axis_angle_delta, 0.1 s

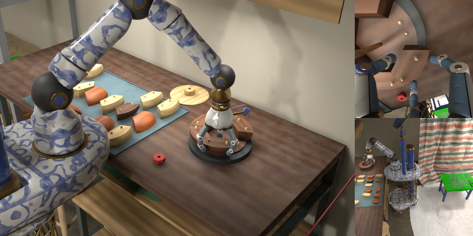R 468 -281 68, 1 1 -100, -86 -51 -1, 80, tips 0 -51 147, 40 24 147, -41 24 147. Base. Camera -479 -956 918, 62 56 -54, 67 -74 1

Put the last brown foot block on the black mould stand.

position: 0.0 0.0 0.2; gripper: 7.9; thumb: 0.0 0.3 0.0; index: 0.0 0.0 0.0; middle: 0.0 0.0 0.0
base: 0.0 0.0 0.0
